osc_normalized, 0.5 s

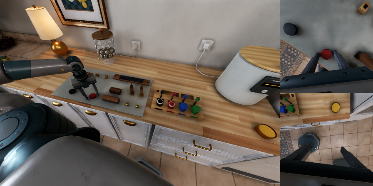R 370 -424 1227, 0 0 -100, 0 -100 0, 128. L 343 559 937, 0 0 -100, 86 -50 0, 64. Base. Head 30 50. Camera 119 39 1504, 56 32 -77, 50 -87 0

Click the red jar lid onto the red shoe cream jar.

[0.000, 0.000, 0.000, 0.000, 0.000, 0.000, -1.00, 0.001, -0.003, 0.070, -0.001, 0.003, 0.001, 0.46, 0.000, 0.000, 0.000, 0.000, 0.000]
